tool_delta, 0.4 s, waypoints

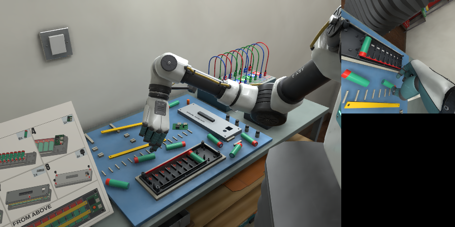R -63 518 692, -37 93 3, 19 11 -97, 15, tips 15 26 124, 15 68 126, 7 43 74, -10 40 66, -21 39 59. Base. Camera 595, -1 51 86, 100 1 0

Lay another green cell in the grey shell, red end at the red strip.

R484497517493490483499t500500500i500499499m500500500r500500499l500500500 B500500500
